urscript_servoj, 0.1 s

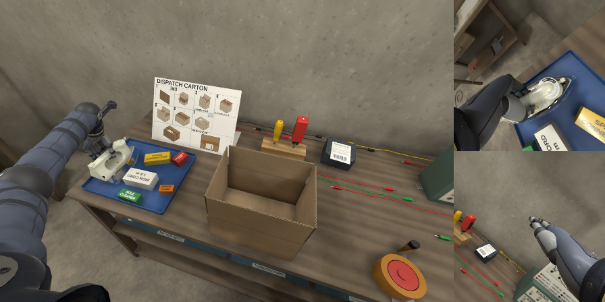R joints 28 101 -25 111 90 -20 11, 549 -427 426, 52 11 -85, 83 18 53, 30, tips 56 104 74, 27 144 97, 4 153 102, -18 145 97, -40 123 85. L joints 47 53 -33 45 44 -80 70, 535 631 98, -1 -35 -94, -4 -94 35, 1, tips 14 -38 122, 21 -56 125, 5 -53 123, -13 -58 121, -28 -87 110. Torso joints 781. Base. Head 16 46. Camera 130 25 694, 67 20 -72, 28 -96 0
servoj([0.4833, 1.7665, -0.4448, 1.9397, 1.5705, -0.3533, 0.1887]) # right
rq_move(176) # right
set_thumb([0.056, 0.104, 0.074]) # right
set_index([0.027, 0.144, 0.097]) # right
set_middle([0.004, 0.153, 0.102]) # right
set_ring([-0.018, 0.145, 0.097]) # right
set_little([-0.040, 0.123, 0.085]) # right
servoj([0.8144, 0.9259, -0.5769, 0.7898, 0.7604, -1.3974, 1.2285]) # left
rq_move(251) # left
set_thumb([0.014, -0.038, 0.122]) # left
set_index([0.021, -0.056, 0.125]) # left
set_middle([0.005, -0.053, 0.123]) # left
set_ring([-0.013, -0.058, 0.121]) # left
set_little([-0.028, -0.087, 0.110]) # left
set_torso([0.781])
set_base([0.000, 0.000, 0.0000])
set_head([0.2861, 0.7950])

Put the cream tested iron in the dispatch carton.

servoj([0.4928, 1.7834, -0.4710, 1.9418, 1.5984, -0.3299, 0.1682]) # right
set_index([0.027, 0.143, 0.097]) # right
set_ring([-0.017, 0.145, 0.098]) # right
set_little([-0.040, 0.123, 0.084]) # right
servoj([0.8274, 0.9701, -0.6152, 0.8598, 0.7947, -1.4371, 1.2617]) # left
rq_move(255) # left
set_thumb([0.020, -0.070, 0.105]) # left
set_index([0.019, -0.033, 0.114]) # left
set_middle([0.005, -0.048, 0.121]) # left
set_ring([-0.011, -0.052, 0.118]) # left
set_little([-0.028, -0.088, 0.110]) # left
set_torso([0.782])
set_base([0.000, 0.000, 0.0002])
